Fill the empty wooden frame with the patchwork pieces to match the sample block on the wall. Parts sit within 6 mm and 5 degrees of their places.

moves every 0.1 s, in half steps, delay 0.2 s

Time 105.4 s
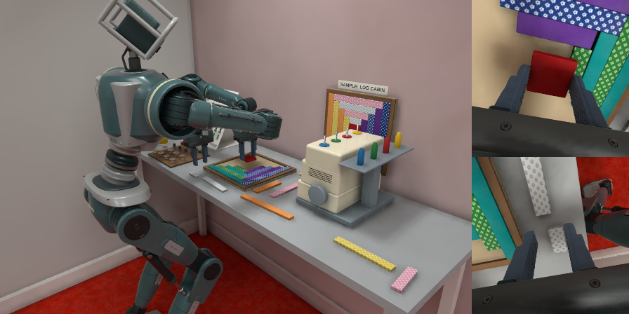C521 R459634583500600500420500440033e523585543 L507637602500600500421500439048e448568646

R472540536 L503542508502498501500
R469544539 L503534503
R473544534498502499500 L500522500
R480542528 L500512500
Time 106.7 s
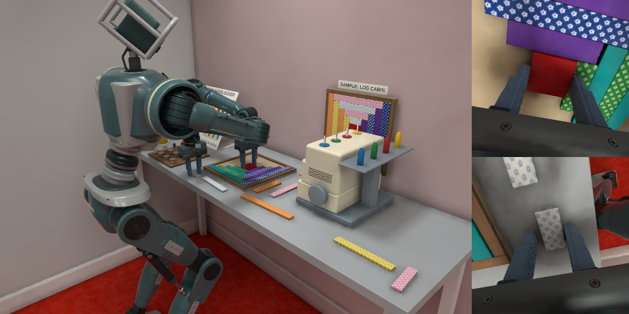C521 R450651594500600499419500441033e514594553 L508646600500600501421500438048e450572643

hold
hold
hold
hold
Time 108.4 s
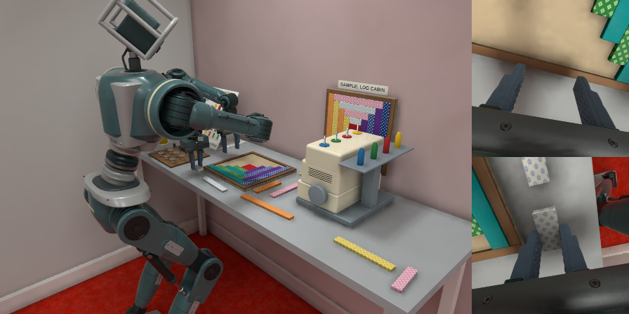C521 R457641595500600499419500441023e518588551 L486636630500600500424500435059e425563669

R621472526 L446480573499498502500
R621480526500498500500e529464449 L452486565499496502500
R622488529 L458494554
R620494530 L471500538
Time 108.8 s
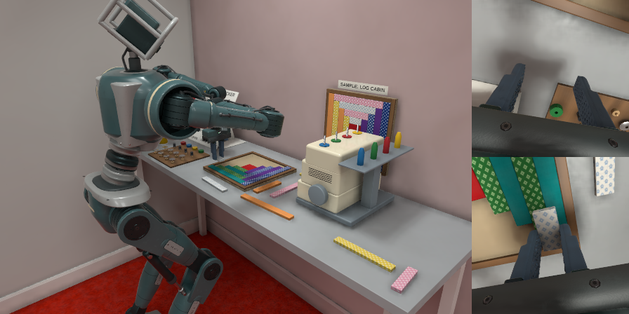C521 R482635601500600499420499440023e526580539 L474632645500600500426500433059e408561677

R616502528503498499500
R605508524 L498500504
R586514516
R556514510
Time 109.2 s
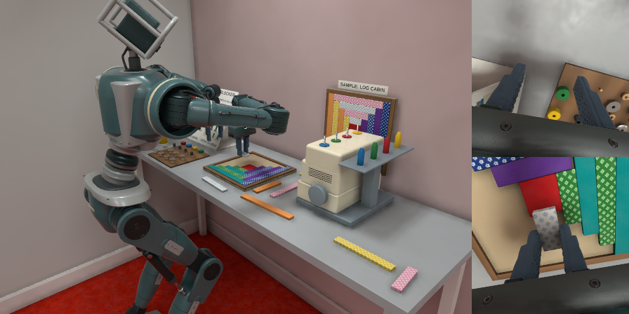C521 R504635606500600500421500439023e528578534 L471632650500600500426500433059e403561679

R524508504 L500500500
hold
hold
hold
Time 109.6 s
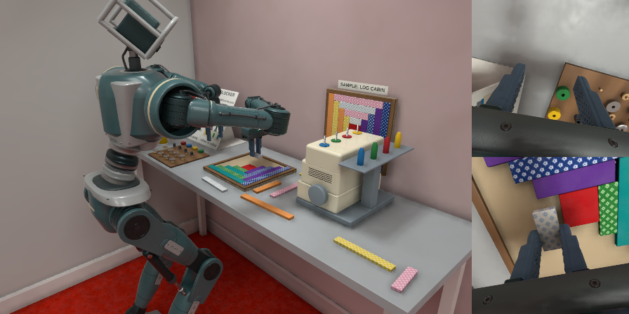C521 R515637608500600500421500439023e528578533 L471631650500600500426500433059e403561678

hold
R499500502
hold
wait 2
R498522504497500501500
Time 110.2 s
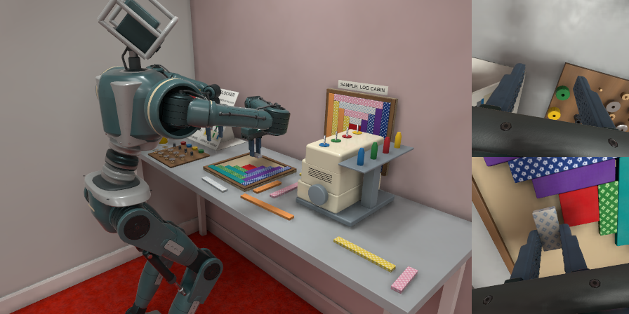C521 R514637608500600500421500439023e528578533 L471631650500600500426500433059e403561678

R498542506497500503500
R498542504
R498530499
R499518497
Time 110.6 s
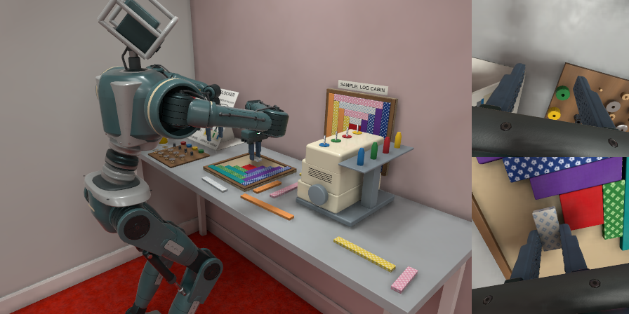C521 R514643609499600499421498439023e527580535 L471631650500600500426500433059e403561678

R500510496
R501504487e505496489
R500500478e507492483
R500500485
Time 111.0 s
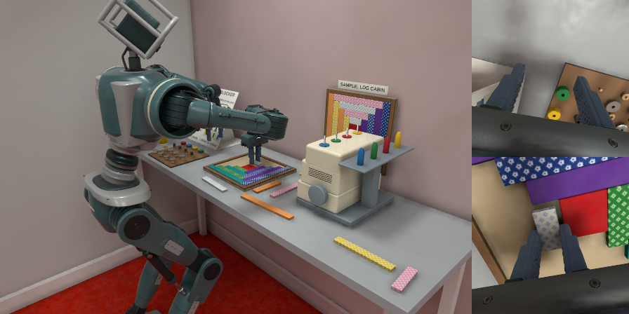C521 R514646607499600499421499439023e527582534 L471632650500600500426500433059e403561678

hold
R502504496
hold
hold
R500500500500500500500
